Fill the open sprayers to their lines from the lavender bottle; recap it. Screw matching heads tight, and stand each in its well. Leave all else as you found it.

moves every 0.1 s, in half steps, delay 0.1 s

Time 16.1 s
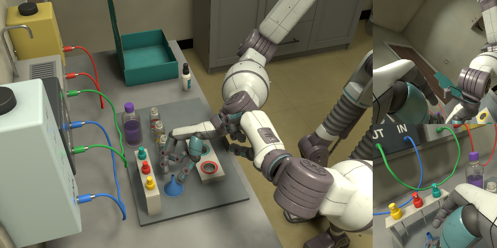C543 R490712426467571438412500547014t521534654i523582655m508555593e560693556 L526661408457572554519566427009t522463653i523421654m509446593e648683385

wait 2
R500500500
hold
Rt500503499
R498498500t500506499i500497500
Rt500506500
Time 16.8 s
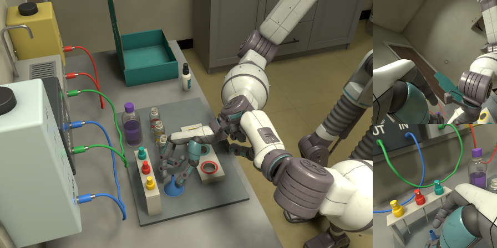C543 R490714424467571438412500547014t521534654i523582655m508555593e560693555 L526661408457572554519566427009t522463653i523421654m509446593e648683385

R496500501i500496500
R496500501t500503500i500496500
R496500501t500505500i500496500
Rt500505500i500496500
Rt500504500i500496500
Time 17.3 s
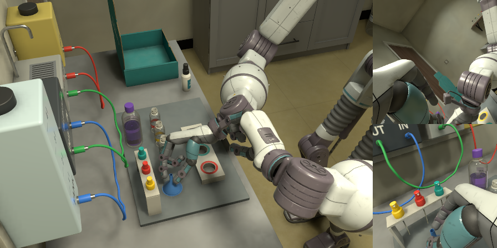C543 R489714425467571438412500547004t521541653i524577655m508555593e560693555 L526661408457572554519566427009t522463653i523421654m509446593e648683385

Rt500505500i501496500
Rt500505500i501496500
Rt500501500i500499500
Rt500504498i500495498m500500498
Rt501508497i501491497m500499496
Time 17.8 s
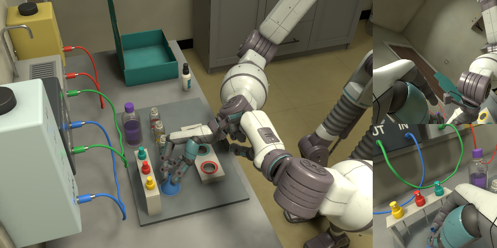C543 R489714425467571438412500547000t521546654i524574655m508555593e560693555 L526661408457572554519566427009t522463653i523421654m509446593e648683385

Rt501511496i502489496
R500498500m500500496
R500494500m500500496
R500484500t502511497m500500496
R500470500m500500496
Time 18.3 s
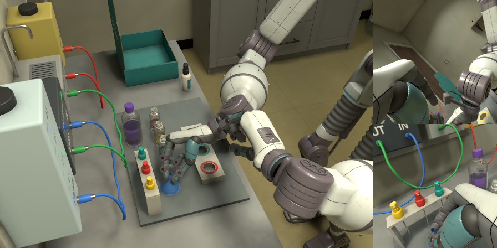C543 R489713425467571438412500547000t521547653i524572654m508554588e560693555 L526661408457572554519566427009t522463653i523421654m509446593e648683385

R500454498m500500496e485490494
R500436498e479484491
R500420500m500500496e475480489
R500406502500500498500e474478484
R501408504501500492500e474478482
